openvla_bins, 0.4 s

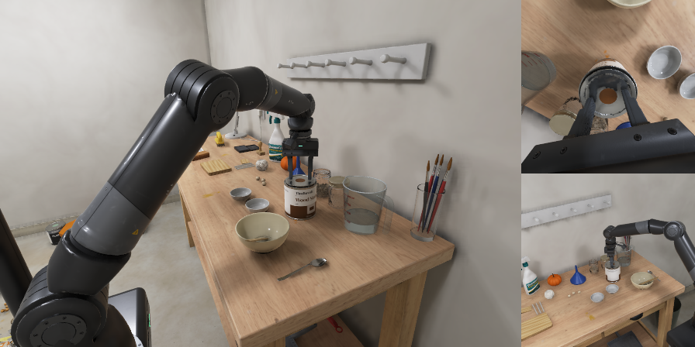R 130 6 876, 5 93 36, -98 -2 19, 50. Camera 472, -6 -93 -37

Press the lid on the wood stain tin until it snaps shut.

129 143 133 128 128 128 115
